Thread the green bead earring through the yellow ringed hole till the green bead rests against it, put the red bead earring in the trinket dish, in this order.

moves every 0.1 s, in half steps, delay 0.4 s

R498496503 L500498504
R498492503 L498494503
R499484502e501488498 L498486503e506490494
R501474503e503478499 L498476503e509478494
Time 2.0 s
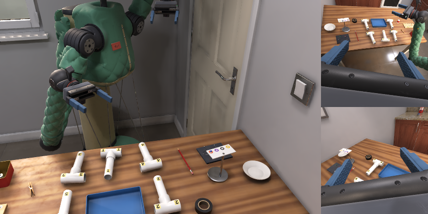C531 R442616445578516439441488421110e350714521 L501574575487550414401502516110e517493736

R500464504e503466502 L500464504e509466494
R498454503e501458498 L500456504e506460494
R498444503e502452489 L500446504e504458498
R499442502e504450486 L498444503e503458499
R501448503e503454492 L498448503e505458496
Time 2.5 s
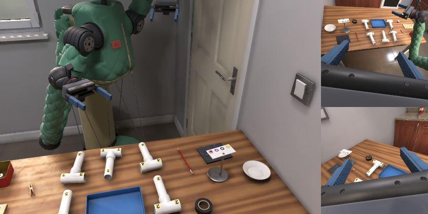C531 R442612445578516439441488421110e350711520 L501570575487550414401502516110e517490736

R498454503e501456498 L501454503e509458494
R498454503e502456501 L501454503e509458494
R498452503e503456499 L500452504e508458495
R500452504e502456497 L498452503e506458494
R500454504e501458498 L498456503e507460493
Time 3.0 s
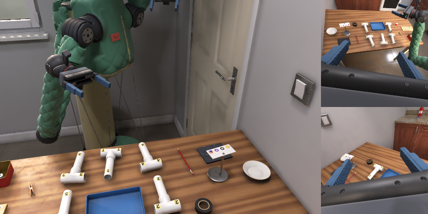C531 R442600445578516439441488421110e350699518 L501558575487550414401502516110e516479737

R499454502e501458498 L498456503e507460493
R499456502e502458501 L500458504e509460494
R500456504e502458501 L500456504e509458494
R500452504e503456499 L500454504e507458493
R498452503e503456499 L498454503e507456493
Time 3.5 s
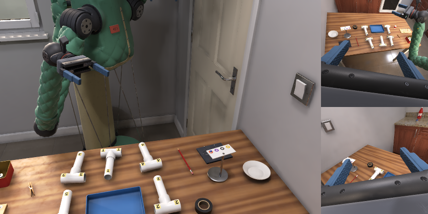C531 R442588445578516439441488421110e350688518 L501546575487550414401502516110e516468737

R498452503e503456499 L498454503e507456493
R498456503e500458500 L498456503e509458494
R500452504e502456497 L500454504e508460495
R500456504e503458499 L500456504e509460494
R500460504e501460506 L500460504e511458490
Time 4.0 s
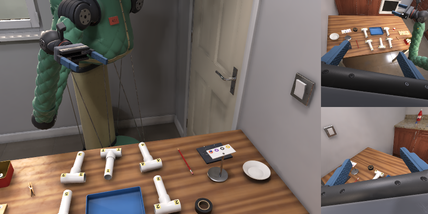C531 R442577445578516439441488421110e350677519 L501535575487550414401502516110e516457737

R498472503e500468512 L500472504e513464487
R499484502e502482508 L498486503e512480489
R499492502 Le508496491
hold
hold
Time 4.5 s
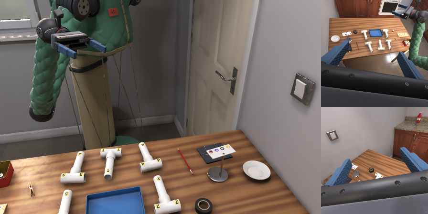C531 R442567445578517439441488421110e350666519 L501525575487550414401502516110e517445737

hold
R501498506500500500460 L499496506
R516510508503502502460
R534526509507504504460
R558546513512508507460
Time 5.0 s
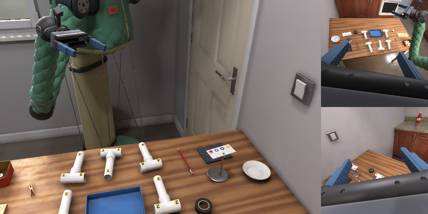C531 R442566445578517439441488421110e350664521 L501524575487550414401502516110e517443736

R575562516514510511460
R583570519516510512500
R584572520517510511500
R581568517517510511500
R581568517516510512500
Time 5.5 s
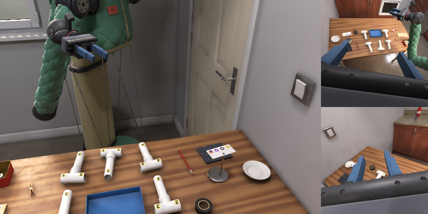C531 R451574446574523437438490422033e353665521 L501524575487550414401502516110e517443736

R583570519518510513500
R578566518517508511500
R564552514514506508500e516486470
R546538512510506506500e449448423
R532528508508504505500e415416391
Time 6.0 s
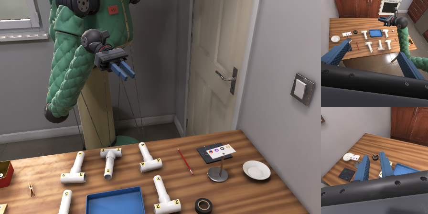C531 R473593450565540435431494427024e366669521 L501524575487550414401502516110e517443736

R532530508508504505500e423404386
R541534509508504505500e446396386 L496496502
R554544512512504507500e479400390
R563554513514506508500e513416404
R573560515515508510500e548442426
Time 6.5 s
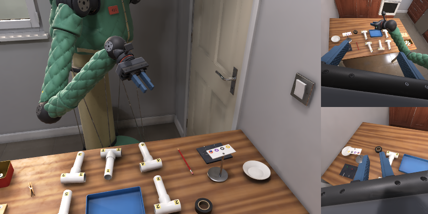C531 R488606452558551437427497431024e364661509 L501524575487550414401502516110e517442736

R578564518517508511500e574468449
R578566518517510511500e589492471
R580568519517510511500e599508489
R581568517517508511500e603518501
R581566517517508511500e604522511
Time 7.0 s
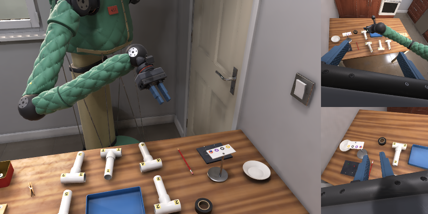C531 R504620455550562439423499436024e361639484 L501524575487550414401502516110e517443737

R580568519517508511500e599508500
R584568520515508510500e593478480
R579568516512506507500e580458465
R579568516508504505500e579454467
R577568517505502503500e575466481
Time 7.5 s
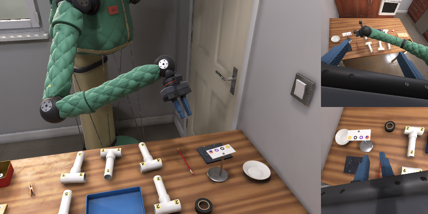C531 R525639459538575446418500443024e384641481 L501524575487550414401502516110e516442737

R578568518e577476494
R577568517e576478495
R572566517e574490506
R568568516e573488508
R562568515e567494513
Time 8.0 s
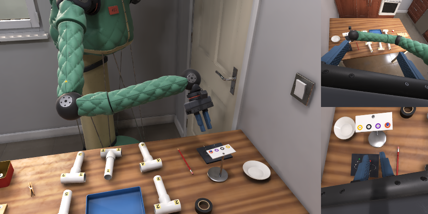C531 R547659463530581450415499447024e404633475 L501524575487550414401502516110e516442737

R546568510e556490509
R531570510e545498511
R517556506e529506514
R506546506
R499522502
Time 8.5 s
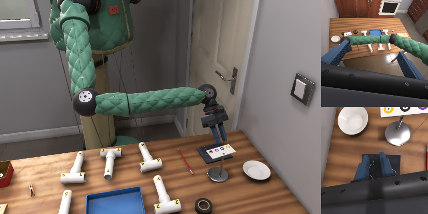C531 R565677466530581451415499447024e421628475 L501524575487550414401502516110e516442737

hold
hold
hold
hold
hold
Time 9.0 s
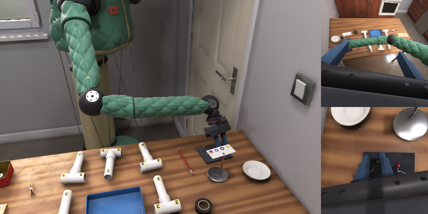C531 R568689466531581451415500447024e426629477 L501524575487550414401502516110e516442737

R498494503
hold
hold
R497496501
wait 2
R496500502
R493504500
R493506500
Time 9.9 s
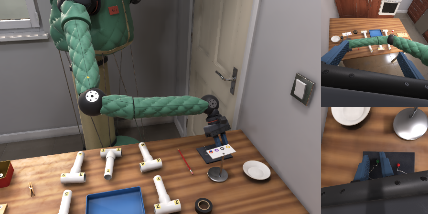C531 R568689467531581451415500447024e426629477 L501524575487550414401502516110e516442737

R494506501
R499508502
R499508502
R499506502
R499504502
R499502502
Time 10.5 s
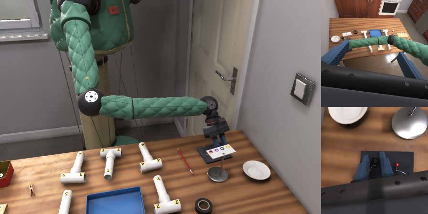C531 R567691467531581451415500447024e425630477 L501524575487550414401502516110e516442737

R499502502
R499502502
R499502502
R499496502
hold
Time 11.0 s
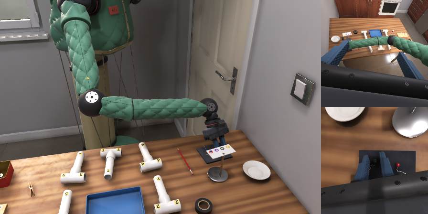C531 R567693466531581451415500447024e425631478 L501524575487550414401502516110e516442737

hold
hold
hold
hold
R499496502500500500497
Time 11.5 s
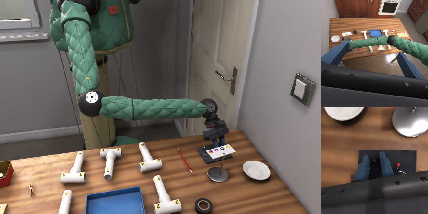C531 R567694467531581451415500447024e425631478 L501524575487550414401502516110e516442737

hold
R499496502498500499500
R499496502498500499497
R498498503500500500497
R499496502500500500497
R499496502500500500497
R499496502500500500497
R499496502500500500497
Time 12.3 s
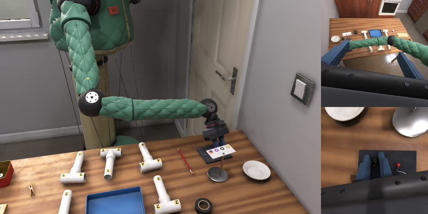C531 R567694467531581450415500447018e425631478 L501524575487550414401502516110e516442737

R499496502500500500497
R499496502500500500497
hold
R499496502500500500497
hold
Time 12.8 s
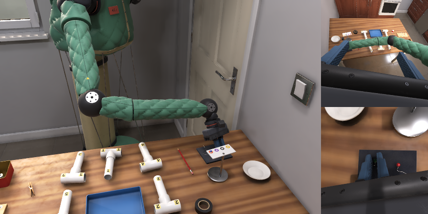C531 R567694467531581451415500447011e425631478 L501524575487550414401502516110e516442737

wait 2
R497492501
R497484501
R499472502
R499460502
R499444502
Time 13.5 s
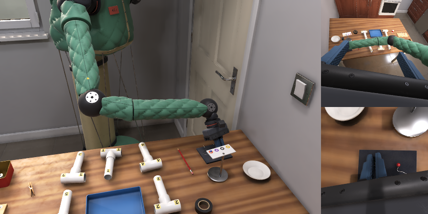C531 R567694467531581451415500447006e425631478 L501524575487550414401502516110e516442737

R496432502
R497420501502500501500
R499412502505500503500
R501406503507502507500
R499404502510502511500
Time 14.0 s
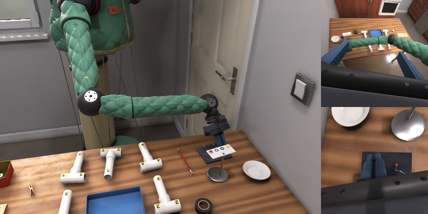C531 R567686467531581451415500447006e425629476 L501524575487550414401502516110e516442737

R498400499515502514500
R497400498518500516500
R498400492519500519500 L498498503
R498408485519502519500
R497416475521502520500
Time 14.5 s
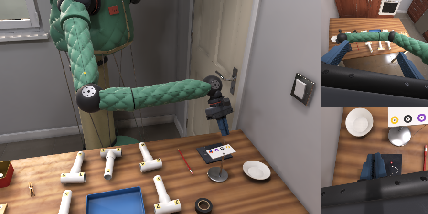C531 R567664467527585454415499447006e427621472 L501524575487550414401502516110e516442737

R494432464519502519500
R493448451518502516500
R493462444517502515500
R492478441513500513500
R493488444510500511500
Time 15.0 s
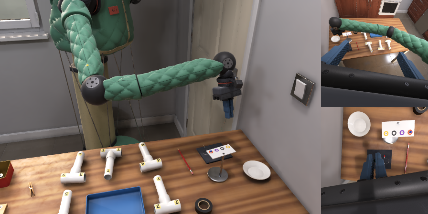C531 R566641463513594470415494447006e435610468 L501524575487550414401502516110e516442737

R493496451507502507500
R494498464504502505500
R495502478
R497502489
R498502496500500500500
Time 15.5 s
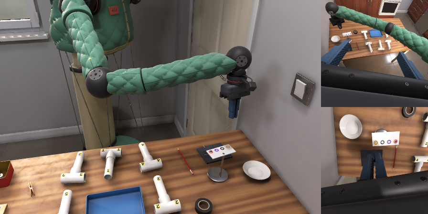C531 R565633448500599483416491447006e441602466 L501524575487550414401502516110e516442737

R500502500
R501502503
R500502504
R498502503
hold
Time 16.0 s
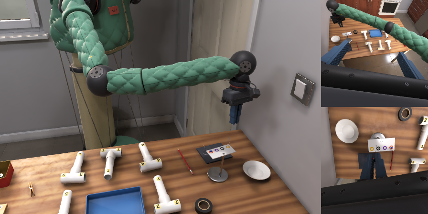C531 R564634442497599485416490447006e441600466 L501524575487550414401502516110e516442737

hold
hold
hold
hold
hold
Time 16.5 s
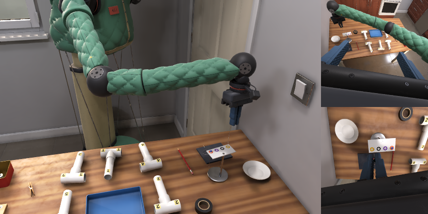C531 R564636442497599485416490447006e441601466 L501524575487550414401502516110e516442737

R500496504
hold
hold
hold
hold
